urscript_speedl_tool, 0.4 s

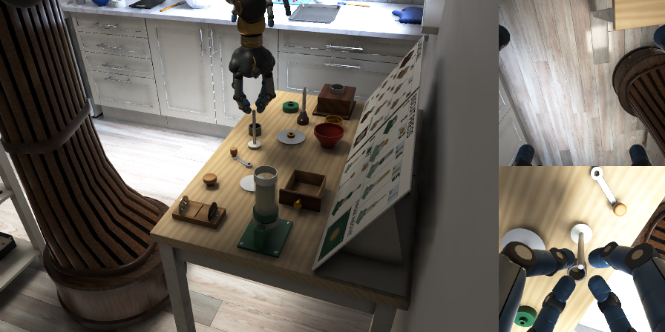R -3 549 1100, 0 100 -1, -76 1 65, 29, tips 0 -25 179, 24 0 179, 0 24 179, -25 0 179. L 35 434 1640, 0 100 0, 29 0 -96, 195, tips 0 110 179, 110 0 179, 0 -110 179, -110 0 179. Base. Camera 1576, -2 57 82, 100 3 0

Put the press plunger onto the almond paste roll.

speedl(in_tool([0.000, 0.000, 0.106, 0.00, 0.00, 0.00]), a=5) # right
rq_move(216) # right
set_thumb([0.000, 0.000, 0.000]) # right
set_index([0.000, 0.000, 0.000]) # right
set_middle([0.000, 0.000, 0.000]) # right
set_ring([0.000, 0.000, 0.000]) # right
speedl(in_tool([0.001, 0.001, 0.000, 0.00, 0.00, 0.00]), a=5) # left
rq_move(0) # left
set_thumb([0.000, 0.000, 0.000]) # left
set_index([0.000, 0.000, 0.000]) # left
set_middle([0.000, 0.000, 0.000]) # left
set_ring([0.000, 0.000, 0.000]) # left
set_base([0.000, 0.000, 0.000])
